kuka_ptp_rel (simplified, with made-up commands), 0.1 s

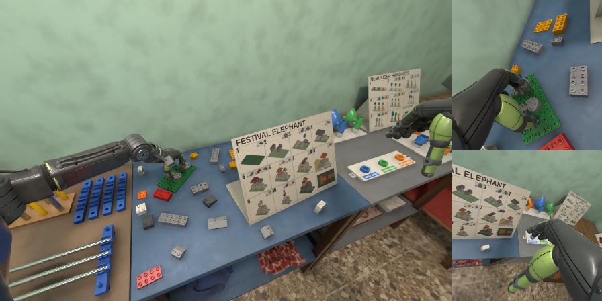R joints 91 67 -55 114 -101 96 -138, 451 -308 356, -1 0 -100, 100 1 -1, 96, tips 15 -12 123, 21 106 124, 4 106 125, -13 107 122, -28 104 102. L joints 69 57 -82 89 68 -44 19, 567 292 60, 0 -1 -100, -95 31 0, 46, tips 15 -16 125, 24 -78 126, 7 -77 126, -10 -41 65, -21 -39 59. Torso joints 400. Base. Camera 107 14 598, 75 13 -65, 17 -99 0

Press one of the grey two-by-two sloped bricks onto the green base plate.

R: PTP_REL {A1 0.07, A2 -0.06, A3 0.01, A4 -0.07, A5 0.02, A6 0.07, A7 -0.02}
L: PTP_REL {A1 1.16, A2 1.61, A3 -0.48, A4 2.44, A5 2.76, A6 -0.30, A7 -3.53}
L: GRIP(47.6)
